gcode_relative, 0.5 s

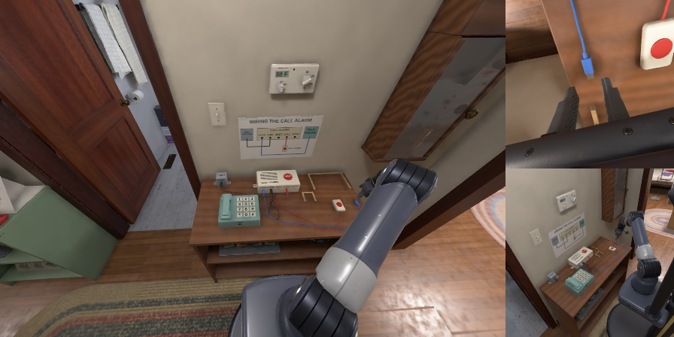R 525 -451 80, 21 2 -98, -12 99 0, 32. Base. Head -3 44. Camera 23 147 788, 72 -4 -69, -5 -100 0

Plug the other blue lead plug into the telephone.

G91 G1 X-0.5 Y1.4 Z-11.5 A0.0 B0.0 C-1.0 S31.7
